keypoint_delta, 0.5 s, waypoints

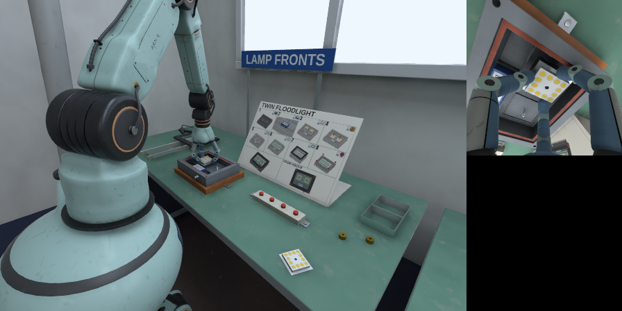R -128 393 839, -4 100 9, 71 -3 71, 45, tips 0 -24 145, 26 12 146, -35 19 146. Base. Camera 450, 0 41 91, 100 1 0

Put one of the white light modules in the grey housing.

R507506493500498523479498502t500507497i485494494m516492496
